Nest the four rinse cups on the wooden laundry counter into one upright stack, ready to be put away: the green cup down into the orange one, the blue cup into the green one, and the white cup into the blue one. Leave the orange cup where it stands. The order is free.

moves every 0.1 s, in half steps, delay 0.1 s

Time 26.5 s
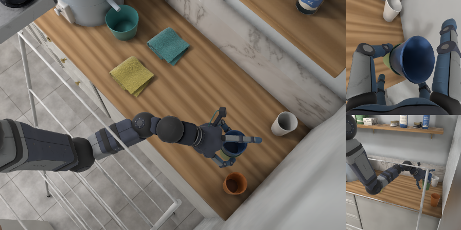C571 R555736298575566496495500400065t500459646i599500641m500540646r410500645e447710289

R525498410499510506500
R521500425501506508500
R512504450501504506500
R504510479
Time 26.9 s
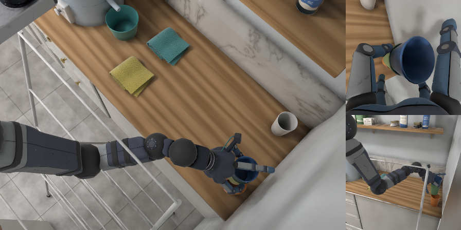C571 R560736280572569491488500401065t500459646i599500641m500540646r410500645e452709285

R500512498
R500510500
R500508500
R500504500
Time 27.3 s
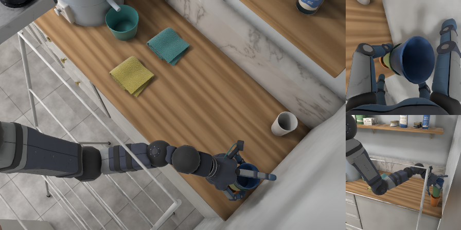C571 R560738279571569491488500401065t500459646i599500641m500540646r410500645e451709284

hold
hold
hold
R502502502
R502506502
